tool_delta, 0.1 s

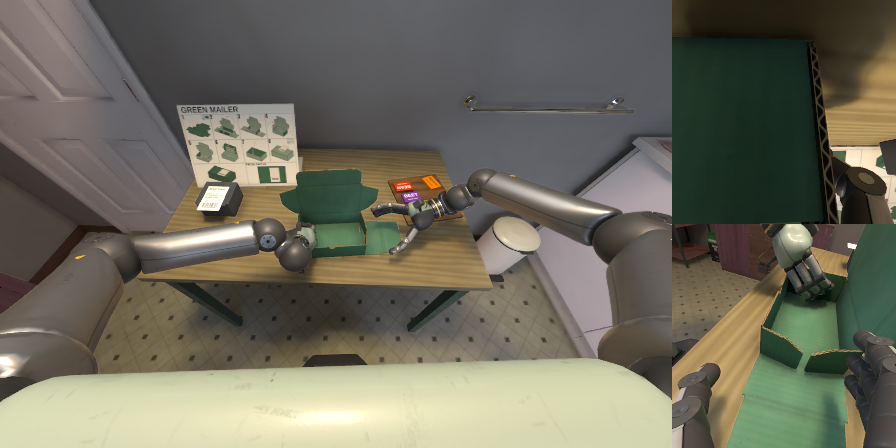R 155 579 404, -88 44 -18, -30 -22 93, 118, tips 0 -70 145, 23 70 147, 0 66 147, -23 66 147. L -115 621 426, -8 66 74, -100 -7 -4, 8, tips 0 17 143, 23 -12 144, 0 -8 145, -23 -4 145. Base. Camera 1458, 0 80 59, 100 0 0

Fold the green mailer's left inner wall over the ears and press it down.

R529503498517484471492t500500500i500490500m500490500r500491500 L503498501498498501492t500477489i500504499m500512495r500513493 B500500500
